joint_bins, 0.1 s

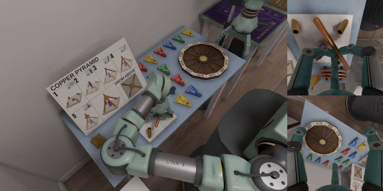R joints 112 57 -94 120 -113 119 113, 402 -274 246, 0 0 -100, 0 100 0, 142, tips 0 -82 147, 71 41 147, -71 41 147. L joints 87 42 -94 115 -127 103 -108, 447 179 85, 1 0 -100, -86 -51 0, 6, tips 0 18 133, 6 -4 132, -6 -4 132. Torso joints 297. Base. Camera 164 454 876, 43 -32 -84, -67 -74 -7

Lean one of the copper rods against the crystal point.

128 128 128 128 128 128 128 255 128 128 128 128 128 128 128 128 128 126 138 137 131 135 120 126 0 128 128 128 128 128 128 128 128 128 128 128 128 128
